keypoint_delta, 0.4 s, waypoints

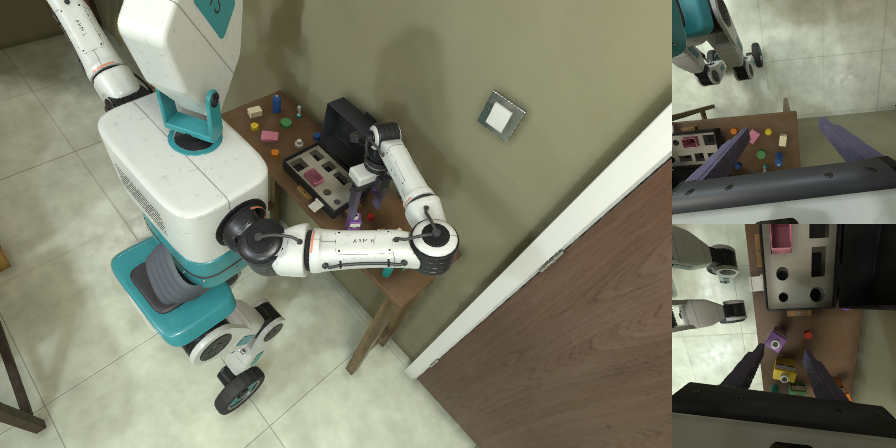R 202 870 680, 2 100 -3, 86 0 51, 72. L -272 718 1059, 0 100 0, -70 0 71, 128. Base. Camera 980, 11 81 58, 99 -14 0

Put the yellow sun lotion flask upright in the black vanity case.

R541491451500500500504499492 L500500500500500500500500500 B500500500
